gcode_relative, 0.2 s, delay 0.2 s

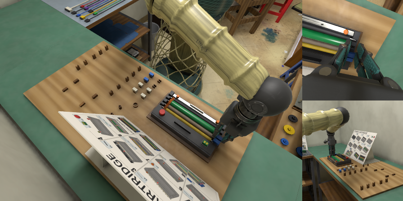R 697 414 73, 0 0 -100, 15 99 0, 21. Camera 986 290 585, -45 -26 -85, -51 86 1

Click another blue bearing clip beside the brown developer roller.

G91 G1 X-0.2 Y-0.1 Z-4.3 A0.0 B0.0 C0.0 S0.0
